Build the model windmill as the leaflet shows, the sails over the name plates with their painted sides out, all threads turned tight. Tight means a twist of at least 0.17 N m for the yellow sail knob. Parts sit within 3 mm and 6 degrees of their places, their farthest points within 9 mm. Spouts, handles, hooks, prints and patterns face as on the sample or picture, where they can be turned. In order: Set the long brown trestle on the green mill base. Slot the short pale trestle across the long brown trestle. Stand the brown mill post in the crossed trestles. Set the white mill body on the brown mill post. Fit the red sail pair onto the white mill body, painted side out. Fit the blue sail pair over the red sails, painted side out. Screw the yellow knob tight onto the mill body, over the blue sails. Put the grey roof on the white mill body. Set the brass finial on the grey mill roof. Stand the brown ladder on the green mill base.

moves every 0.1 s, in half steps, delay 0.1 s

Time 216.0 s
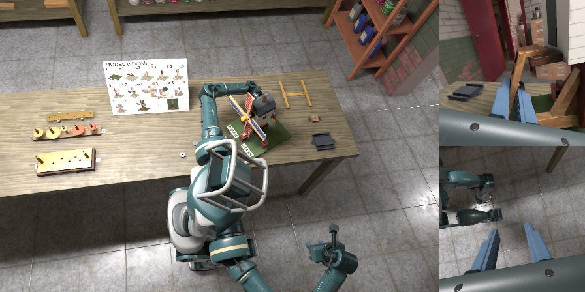C562 R613789302494592539599500515038e584788233 L600837475554499416424543451009e513807485

hold
hold
L498502498
L500502500500500500515
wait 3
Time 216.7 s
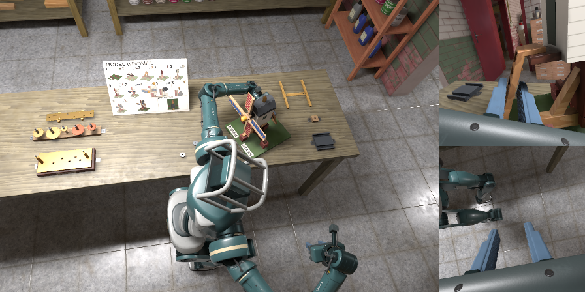C562 R612789302494592539599500515038e584788233 L600837475554499416424543451022e513807485

hold
L493500509
L484500522
L473500540
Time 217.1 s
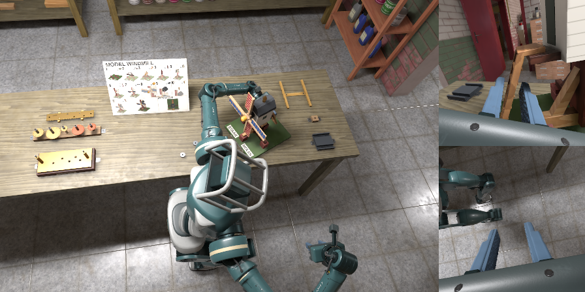C562 R613789302494592539599500515038e584788233 L599837477554499416424543451024e512807485

L467500554
L470500550
L478500535
L487500516
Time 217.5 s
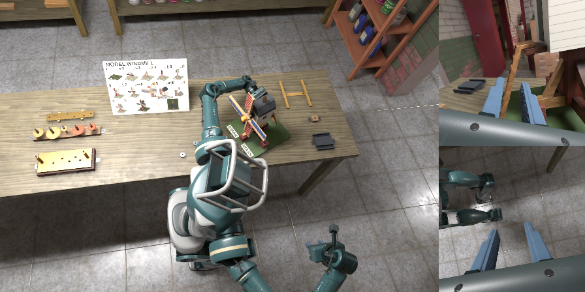C562 R612789302494592539599500515038e584788233 L593837486554499416424543451024e514807485

hold
hold
hold
R500500500500500500540 L496490501505500497540
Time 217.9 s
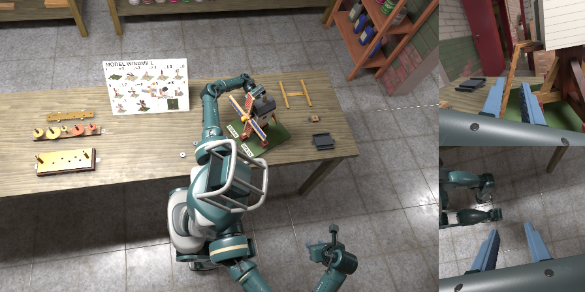C562 R613789302494592539599500515038e584788233 L591837488554499416424543451024e515807485

R500500500500500500540 L487476504507498495540
R500500500500500500540 L473452506511496492540
R500500500500500500540 L462432508516494488540e427512487
R500500500500500500540 L456416511521492485540e426508482
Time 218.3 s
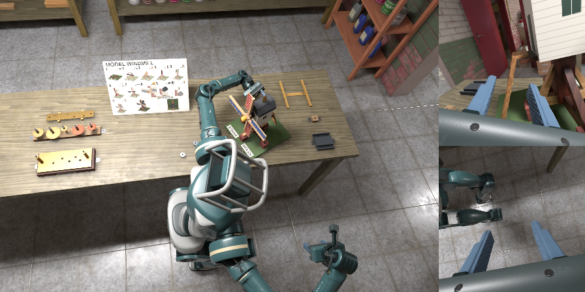C562 R613789302494592539599500515067e584788233 L586828489556503417428551453056e504809483

R500500500500500500533 L451414513523492485540e438510482
R500500500 L451412513523492485535e448516482
L451408513521492483500
L451408513521492483500
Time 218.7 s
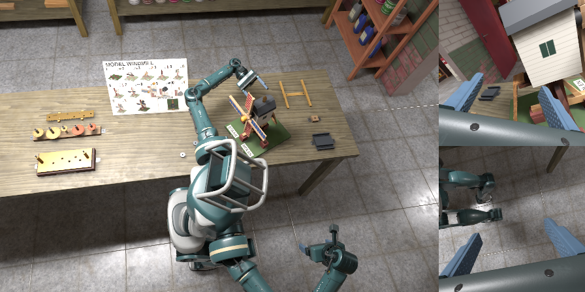C562 R612789302494592539599500515100e584788233 L576809492562510422437566459092e492812480

L451410513521494483500
L451412513521494483500
L454416511521492485500
L464434509516494488500
